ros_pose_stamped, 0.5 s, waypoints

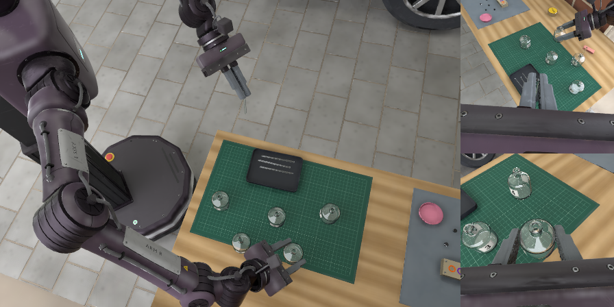R 390 -704 64, 80 7 -59, 8 -100 0, 49. L 445 -362 284, 10 -78 -61, -99 -12 0, 4. Camera 258 -793 971, 12 41 -91, 89 -45 -9
right_pose: {position: {x: 0.3904, y: -0.7038, z: 0.0640}, orientation: {x: -0.891, y: -0.039, z: -0.451, w: 0.017}}
right_gripper: {position: 0.0488}
left_pose: {position: {x: 0.4453, y: -0.3621, z: 0.2845}, orientation: {x: 0.674, y: -0.594, z: 0.329, w: 0.291}}
left_gripper: {position: 0.0037}

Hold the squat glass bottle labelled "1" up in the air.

right_pose: {position: {x: 0.4044, y: -0.6197, z: 0.1274}, orientation: {x: -0.886, y: -0.107, z: -0.448, w: 0.051}}
right_gripper: {position: 0.0391}
left_pose: {position: {x: 0.4454, y: -0.3614, z: 0.2846}, orientation: {x: 0.674, y: -0.594, z: 0.330, w: 0.291}}
left_gripper: {position: 0.0000}
